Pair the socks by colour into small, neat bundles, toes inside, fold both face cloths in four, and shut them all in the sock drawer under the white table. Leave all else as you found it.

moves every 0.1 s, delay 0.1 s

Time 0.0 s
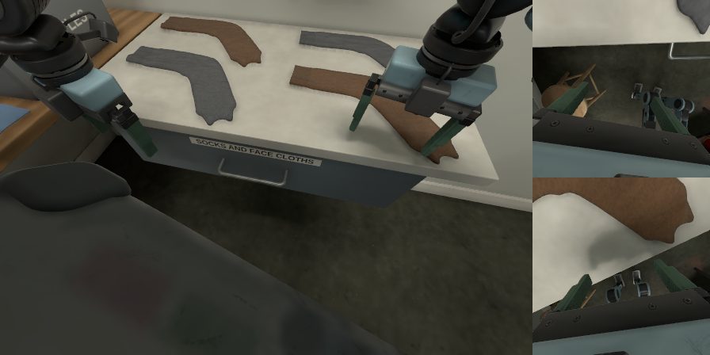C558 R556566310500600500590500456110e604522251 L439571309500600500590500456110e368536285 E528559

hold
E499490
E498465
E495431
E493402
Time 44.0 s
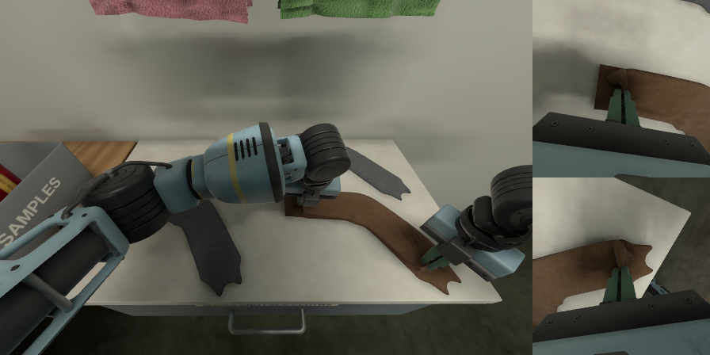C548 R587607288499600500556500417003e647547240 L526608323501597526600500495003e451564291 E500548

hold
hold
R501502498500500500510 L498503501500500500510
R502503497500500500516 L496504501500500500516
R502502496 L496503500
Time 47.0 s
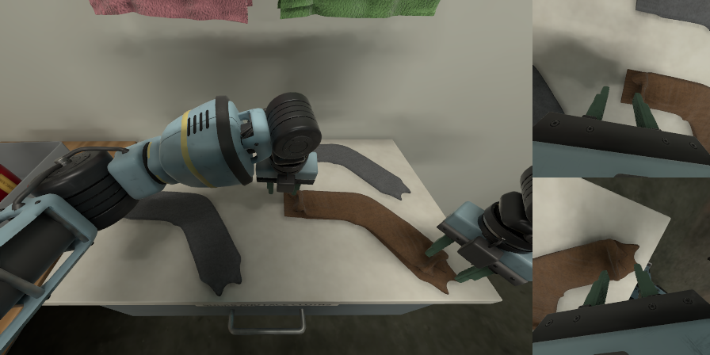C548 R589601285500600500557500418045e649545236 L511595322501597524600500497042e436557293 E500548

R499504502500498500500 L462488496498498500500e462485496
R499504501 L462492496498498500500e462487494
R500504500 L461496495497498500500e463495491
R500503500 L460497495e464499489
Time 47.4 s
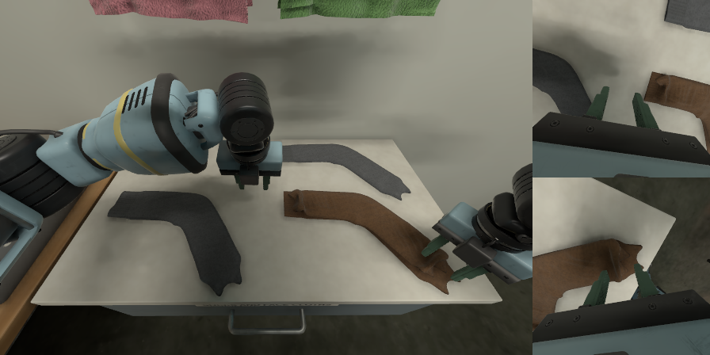C548 R589602285500600500559500419045e648545237 L494589320500598522600500500042e420550291 E500548

R500503500 L461498494498499500500e465500487
R500504500 L461499493497499500500
R500504500 L460498493
R500504500 L460499492498499500500
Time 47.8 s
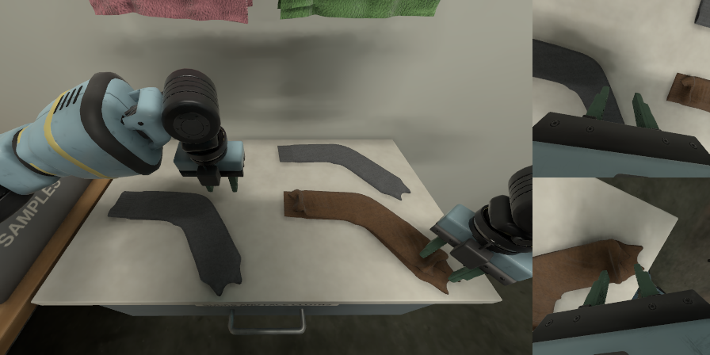C548 R589604285500600500559500419045e648545237 L477588317500598518600499501042e404550285 E500548

R500503500 L461499491498499500500
R500503500 L465499492498499500500
R500503500 L470500493498499501500
L477500494
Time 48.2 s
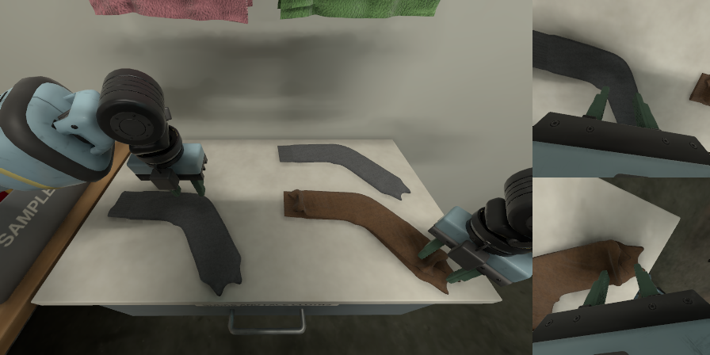C548 R589605285500600500559500419045e648546237 L460588313500599516600499503042e390551276 E500548

R500502500 L485500496499500500500
L493500498
hold
hold
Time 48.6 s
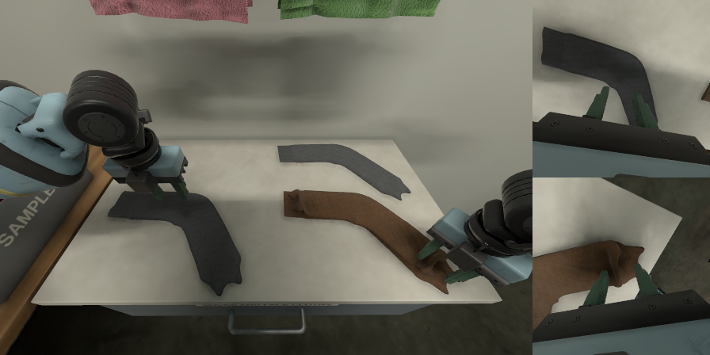C548 R589606285500600500559500419045e648546237 L453588311500599514600500503042e385551271 E500548

hold
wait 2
R500502500
R500503500
R500503500
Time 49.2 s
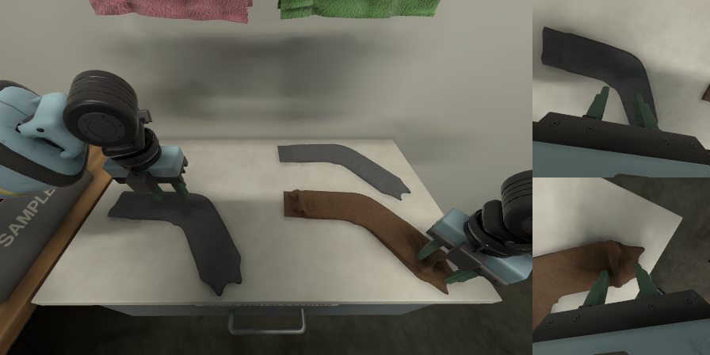C548 R589607285500600500559500419045e648546237 L453588311500599514600500503042e385551272 E500548

R500502500
R500502500
R500503500
R500503500
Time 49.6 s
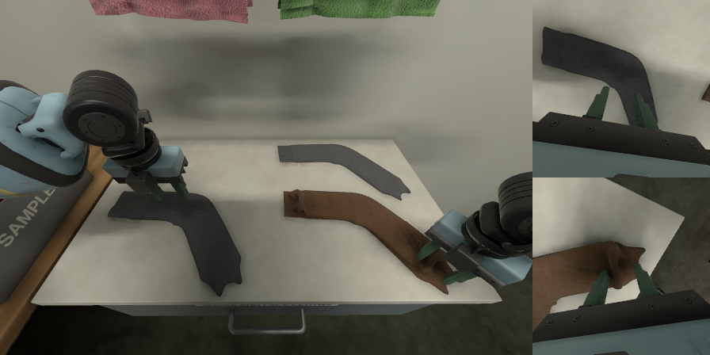C548 R589608285500600500559500419045e648546238 L453588311500599514600500503042e385551272 E500548

R500503500
R500503500
R500502501500500500494
R499501502
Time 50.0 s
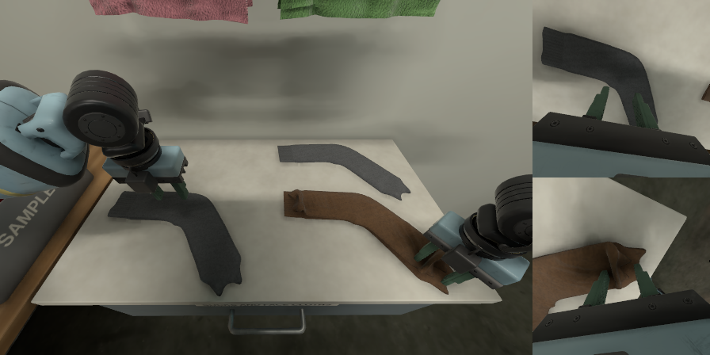C548 R589609285500600500559500419045e648547238 L453588311500599514600500503042e385551272 E500548

R498501503500500500491
R498500503
R498500503500500500492
R498502503
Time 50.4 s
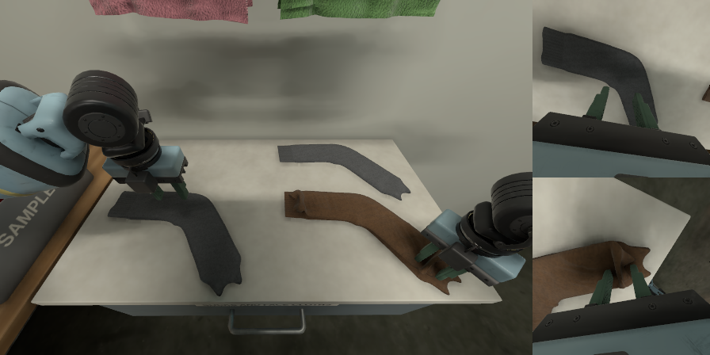C548 R588609287500600500559500419026e648547239 L453588311500599514600500503042e385551272 E500548

R498502503500500499494
R498502503
R498502503500500500493
R498502503
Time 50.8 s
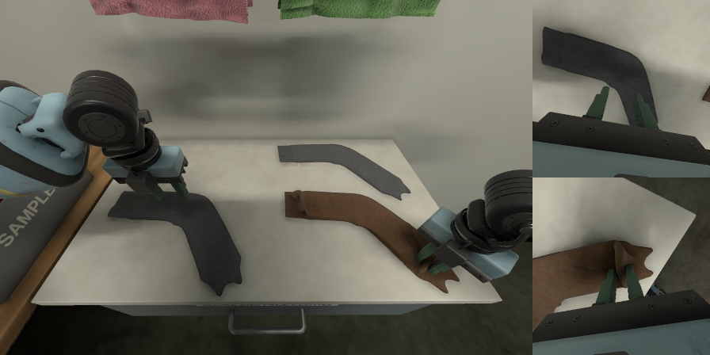C548 R587609288501600500559500419012e647548241 L453588311500599514600500503042e385551272 E500548

R498503503500500500497
R498503503
R499502502499500500495
R499503502
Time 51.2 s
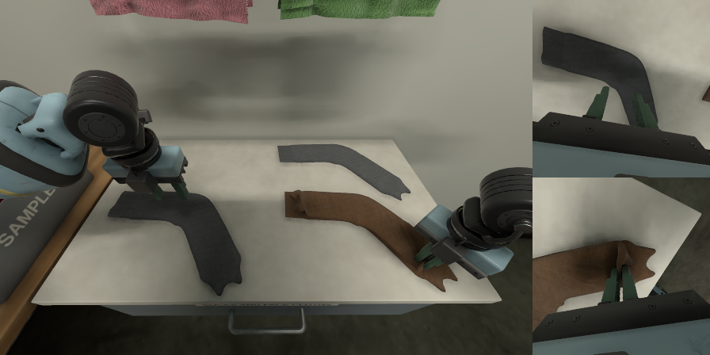C547 R586609289500600501559500419004e647548242 L453588311500599514600500503042e385551272 E500548

hold
hold
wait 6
R501502499501500500510
R501501498501500501512
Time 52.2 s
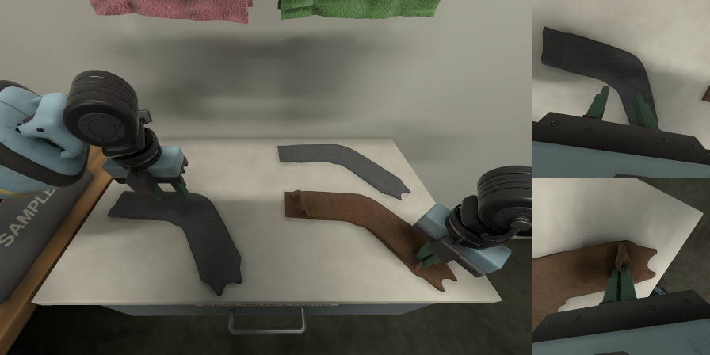C547 R586609290500600500559500419004e646548243 L453588311500599514600500503042e385551272 E500548

R502500497502500502500
R502499496503500502515
R504498494503500503500
R505497493504500503516
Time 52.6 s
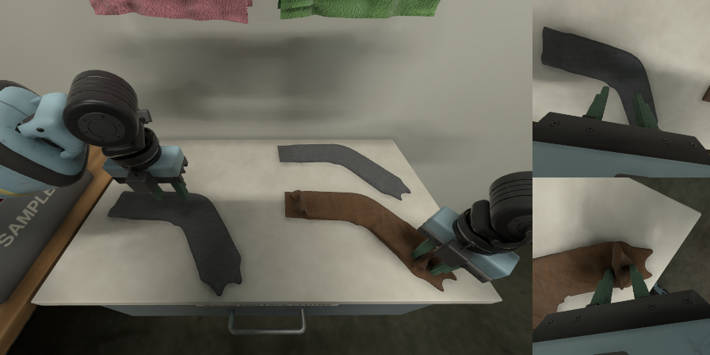C548 R587609288498600504558504419031e648547239 L453588311500599514600500503042e385551272 E500548

R506497492505500503500
R505497492505500503511
R504498495504500503500
R502500497503500503500
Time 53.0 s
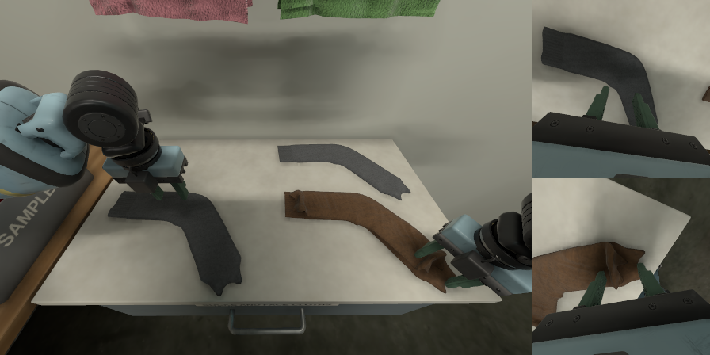C548 R589608285493599510558513420055e650545230 L453588311500599514600500503042e385551272 E500548

R501502499
R500503500
R500502500
hold
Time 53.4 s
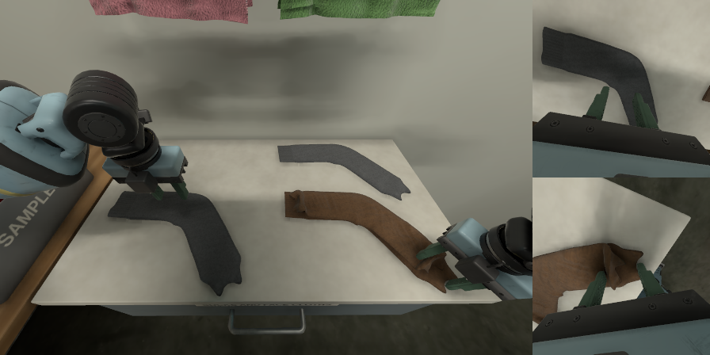C548 R589608285491599512558515420055e651544226 L453588311500599514600500503042e385551272 E500548

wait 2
R500502500
R500503500
R500503501
hold
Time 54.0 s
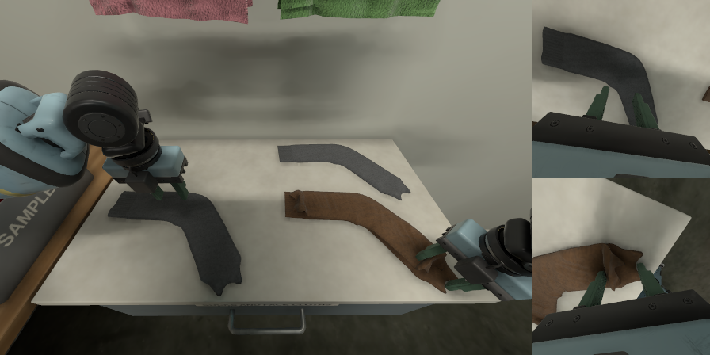C548 R589609285491599512558515420055e651544227 L453588311500599514600500503042e385551272 E500548

hold
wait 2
R499503501501500500493
R498503503
R498502504501499500491
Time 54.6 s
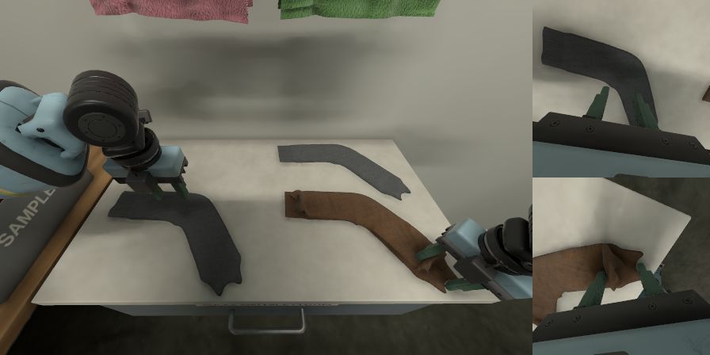C547 R589609285491599512558515420050e651544227 L453588311500599514600500503042e385551272 E500548

R498502504
R497502504500500501493
R497502504
R498502504501500500490
